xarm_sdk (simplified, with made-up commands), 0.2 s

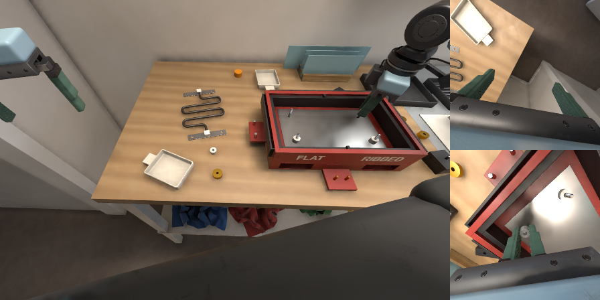R 472 -481 75, 1 0 -100, -71 70 -1, 17. L 519 250 192, 0 1 -100, 0 100 1, 110. Base. Head -14 55. Camera 194 -17 422, 56 -13 -82, -23 -97 0
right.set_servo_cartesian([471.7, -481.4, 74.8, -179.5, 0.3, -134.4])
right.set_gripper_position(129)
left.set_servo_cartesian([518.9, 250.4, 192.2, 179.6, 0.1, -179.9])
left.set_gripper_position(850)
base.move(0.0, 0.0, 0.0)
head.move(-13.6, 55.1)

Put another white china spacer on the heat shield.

right.set_servo_cartesian([471.7, -481.4, 68.8, -179.5, 0.4, -134.4])
right.set_gripper_position(0)
left.set_servo_cartesian([519.0, 250.3, 192.2, 179.6, 0.1, -179.9])
